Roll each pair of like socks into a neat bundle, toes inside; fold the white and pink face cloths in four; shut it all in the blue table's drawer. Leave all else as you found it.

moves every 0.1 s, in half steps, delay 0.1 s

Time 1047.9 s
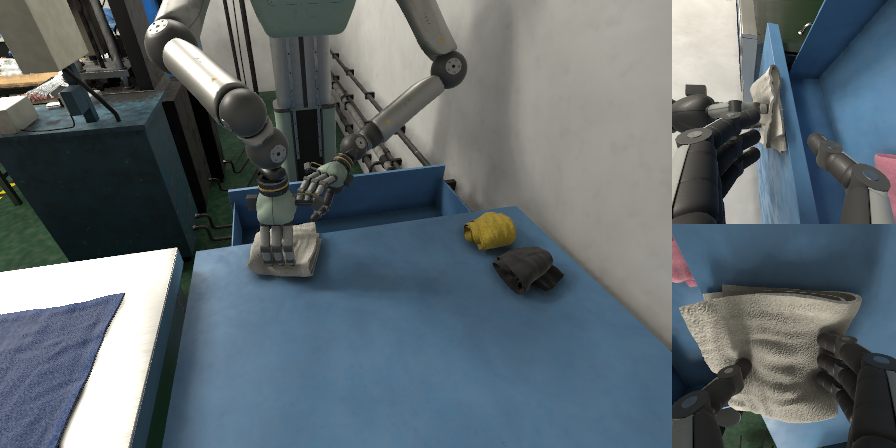C538 R466625391500600497500497400068t500457645i523542647m500543646r477542647e414535441 L480627427451531418516595527049t500534645i523467646m500468646r477468646e577566509

hold
hold
hold
R495472503498498501500
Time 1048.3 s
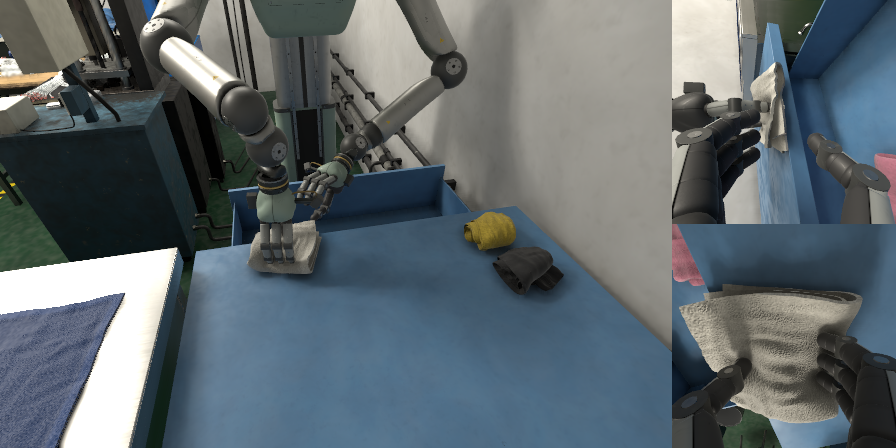C538 R466625392500600497500497400068t500457645i523542647m500543646r477542647e413535441 L480626427451531418516595527049t500534645i523467646m500468646r477468646e577566509

R493448504494492500500e471478494
R485452508487486494500e442484499
R478470519484482491500
R477478523480480488500
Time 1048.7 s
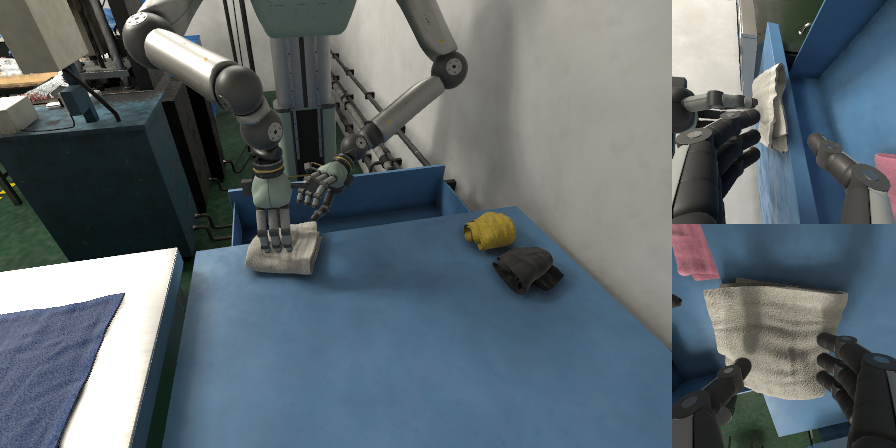C538 R463617394504599489509489401069t500456645i523542647m500543646r477542647e401533441 L480627427451531418516595527049t500534645i523467646m500468646r477468646e577567509

R480480521480480488500
R478482521480478488500
R478482521480478488500
R478482521480480488500
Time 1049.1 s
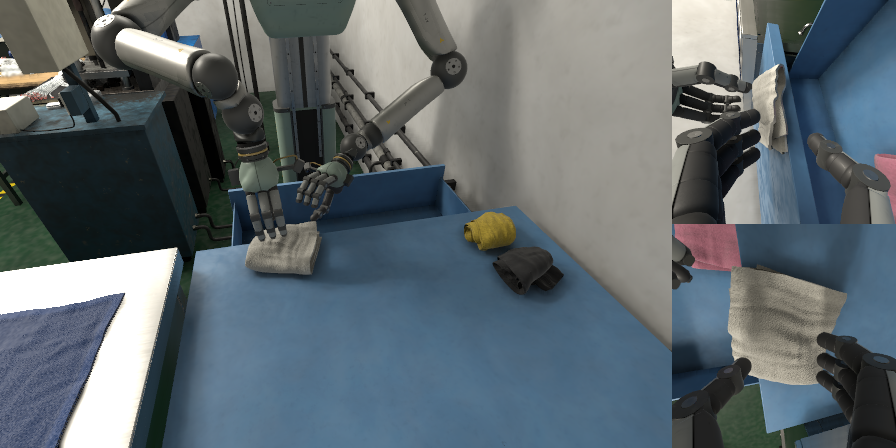C538 R459613397515596476523473406069t500456645i523542647m500543646r477542647e383533447 L480627427451531418516595527049t500534645i523467646m500468646r477468646e577566509

R480484521481478486500
R480484521481478486500
R478484521480480488500
R475492524478480490500
